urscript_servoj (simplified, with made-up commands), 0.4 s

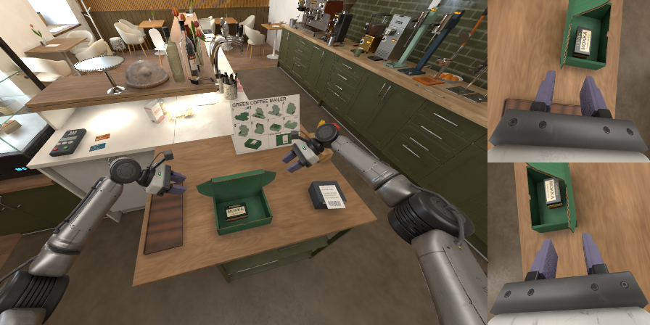R joints 75 36 -74 59 121 -81 -82, 648 -216 1127, -11 71 -69, 99 16 0, 40. L joints 50 41 -40 91 93 -77 -47, 582 197 1126, 11 -71 -70, -99 -16 0, 39. Torso joints 472. Base. Head -4 49. Camera 238 -6 1619, 66 -5 -75, -7 -100 0
right: servoj([1.3072, 0.6213, -1.2831, 1.0213, 2.1121, -1.4199, -1.4228])
right: rq_move(146)
left: servoj([0.8709, 0.7101, -0.7033, 1.5924, 1.6231, -1.3471, -0.8129])
left: rq_move(148)
set_torso([0.472])
set_base([0.000, 0.000, 0.0000])
set_head([-0.0737, 0.8484])

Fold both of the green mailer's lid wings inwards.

right: servoj([1.2765, 0.6130, -1.2777, 1.0527, 2.0873, -1.3560, -1.4330])
left: servoj([0.8543, 0.6798, -0.7181, 1.5859, 1.5759, -1.2998, -0.8329])
set_base([0.000, 0.000, 0.0004])
